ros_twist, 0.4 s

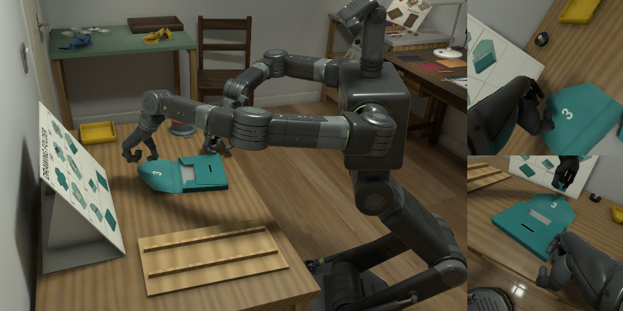R 470 -9 21, -26 28 -92, 86 50 -9, 19, tips 17 24 106, 17 71 108, 6 44 74, -10 40 66, -22 39 60. L 688 161 65, -20 -1 -98, -98 0 20, 16, tips 17 -25 107, 17 -68 108, 6 -44 74, -10 -40 66, -22 -39 60. Base. Camera 294 1322 783, 9 -86 -50, -99 -11 2

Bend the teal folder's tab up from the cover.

right_twist: {linear: {x: 0.000, y: -0.001, z: 0.000}, angular: {x: 0.00, y: 0.00, z: 0.00}}
right_gripper: {position: 0.023}
right_thumb: {thumb_x: 0.000, thumb_y: 0.000, thumb_z: 0.000}
right_index: {index_x: 0.000, index_y: 0.000, index_z: 0.000}
right_middle: {middle_x: 0.000, middle_y: 0.000, middle_z: 0.000}
right_ring: {ring_x: 0.000, ring_y: 0.000, ring_z: 0.000}
right_little: {little_x: 0.000, little_y: 0.000, little_z: 0.000}
left_twist: {linear: {x: 0.014, y: 0.005, z: -0.026}, angular: {x: 0.02, y: 0.04, z: 0.00}}
left_gripper: {position: 0.017}
left_thumb: {thumb_x: 0.000, thumb_y: 0.000, thumb_z: 0.000}
left_index: {index_x: 0.001, index_y: -0.002, index_z: -0.001}
left_middle: {middle_x: 0.000, middle_y: 0.000, middle_z: 0.000}
left_ring: {ring_x: 0.000, ring_y: 0.000, ring_z: 0.000}
left_little: {little_x: 0.000, little_y: 0.000, little_z: 0.000}
cmd_vel: {linear: {x: 0.000, y: 0.000}, angular: {z: 0.000}}
